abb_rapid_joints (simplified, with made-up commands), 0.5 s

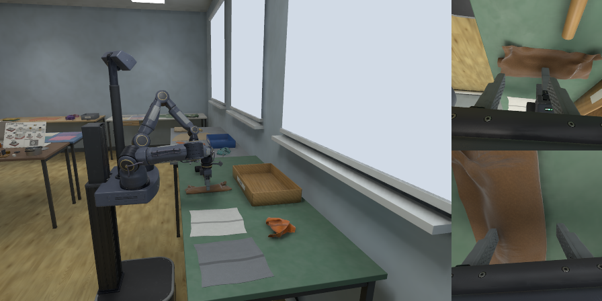R joints 12 76 55 91 -81 75 -108, 473 -6 41, 0 0 -100, 2 -100 0, 83. L joints 15 26 8 113 12 42 -105, 414 156 151, 1 -52 -85, 100 3 0, 61. Torso joints 595. Base. Camera 312 -1622 688, 17 95 -25, 99 -17 0
T_ROB_R: MoveAbsJ [12.0,76.4,54.8,90.9,-81.2,74.9,-108.3], v10, fine, tool0;
T_ROB_R: g_MoveTo 83.1;
T_ROB_L: MoveAbsJ [14.8,26.2,8.2,113.2,11.7,42.0,-105.0], v10, fine, tool0;
T_ROB_L: g_MoveTo 60.6;
Set_torso [595.0];
Set_base [0.0,0.0,0.0];

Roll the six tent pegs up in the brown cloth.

T_ROB_R: MoveAbsJ [12.6,77.2,53.8,91.3,-82.6,73.1,-108.4], v30, fine, tool0;
Set_base [0.0,-0.1,0.0];
